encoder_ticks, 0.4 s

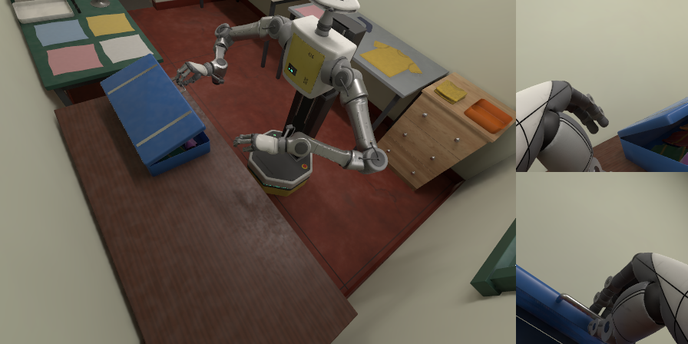R joints 22 62 -47 119 -45 -58 102, 651 -292 991, 86 -4 -51, 51 -2 86, 4, tips 17 40 134, 25 60 135, 6 61 135, -11 43 71. L joints 24 66 -29 126 38 -23 52, 632 209 1023, 39 -58 -72, -74 27 -62, 59, tips 12 -13 134, 26 -88 135, 7 -89 135, -11 -43 72. Torso joints 676. Base. Camera 1035 658 1776, -42 -35 -84, -78 61 14
2303,2756,1512,3405,1540,1392,3207,4,17,40,134,25,60,135,6,61,135,-11,43,71,2321,2797,1713,3480,2480,1783,2640,59,12,-13,134,26,-88,135,7,-89,135,-11,-43,72,676,0,0,2048

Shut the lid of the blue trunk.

2286,2748,1514,3396,1507,1397,3224,0,18,47,133,25,60,135,7,60,135,-11,43,71,2321,2797,1714,3480,2480,1784,2640,59,13,-14,134,26,-87,135,7,-88,135,-11,-43,71,676,0,0,2048
